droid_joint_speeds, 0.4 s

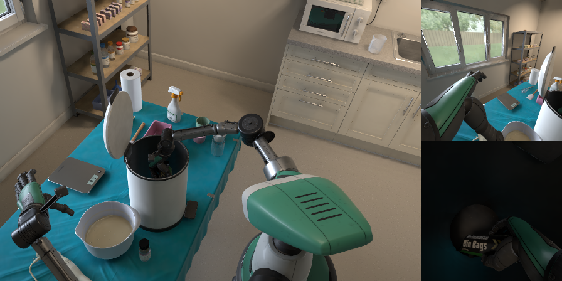R joints 106 53 -123 75 103 -62 27, 525 -352 189, -47 12 -87, 87 -11 -48, 43, tips 15 15 124, 21 72 125, 4 74 125, -12 69 121, -27 86 109. L joints 83 23 -41 58 85 -62 13, 677 65 507, 3 -67 -74, -92 28 -29, 96, tips 15 36 106, 21 -130 107, 4 -131 108, -13 -131 105, -31 -125 83. Torso joints 323. Camera 113 543 1336, 18 -71 -68, -94 -33 9

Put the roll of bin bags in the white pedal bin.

[-0.37, -0.32, 0.03, -0.45, 0.05, -0.01, -0.11, 0.71, 0.000, 0.000, 0.000, 0.000, 0.000, 0.000, 0.000, 0.000, 0.000, 0.000, 0.000, 0.000, 0.000, 0.000, 0.000, 0.00, 0.00, 0.00, 0.00, 0.00, 0.00, 0.00, 0.00, 0.000, 0.000, 0.000, 0.000, 0.000, 0.000, 0.000, 0.000, 0.000, 0.000, 0.000, 0.000, 0.000, 0.000, 0.000, 0.000]
